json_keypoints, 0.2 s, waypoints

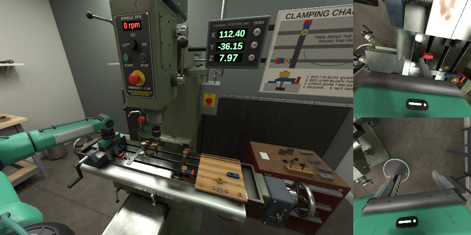R 392 -422 381, 0 0 -100, 0 -100 0, 110. L 433 655 65, 1 1 -100, 97 23 1, 39. Base. Head 32 24. Camera 132 50 552, 77 48 -41, 53 -85 0
{"right": {"points": [392.5, -421.9, 500.7, 392.2, -357.0, 380.6, 392.2, -487.0, 380.7]}, "left": {"points": [431.7, 654.0, 185.1, 461.6, 661.4, 65.5, 404.2, 648.0, 64.8]}, "base": [0.0, 0.0, 0.000], "head": [0.559, 0.417]}

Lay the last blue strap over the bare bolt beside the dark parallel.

{"right": {"points": [392.2, -422.3, 500.7, 391.9, -357.2, 380.8, 392.0, -487.2, 380.7]}, "left": {"points": [407.0, 619.0, 184.2, 436.4, 625.9, 64.4, 379.0, 612.5, 64.1]}, "base": [0.0, 0.2, 0.000]}
